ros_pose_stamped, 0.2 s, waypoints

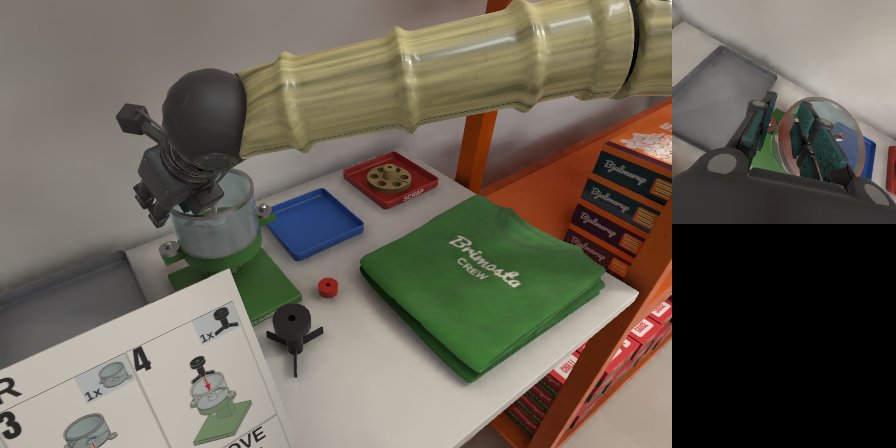R 836 118 226, 65 27 -71, 39 -92 2, 30. Base. Camera 314 109 558, 71 -32 -63, -43 -90 -2
pose: {position: {x: 0.8358, y: 0.1176, z: 0.2265}, orientation: {x: -0.905, y: -0.189, z: -0.376, w: 0.069}}
gripper: {position: 0.0300}
base: {forward: 0.0000, left: 0.0000, turn_left: 0.000}

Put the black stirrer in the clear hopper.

pose: {position: {x: 0.8360, y: 0.1174, z: 0.2363}, orientation: {x: -0.905, y: -0.189, z: -0.376, w: 0.069}}
base: {forward: 0.0001, left: 0.0000, turn_left: 0.000}
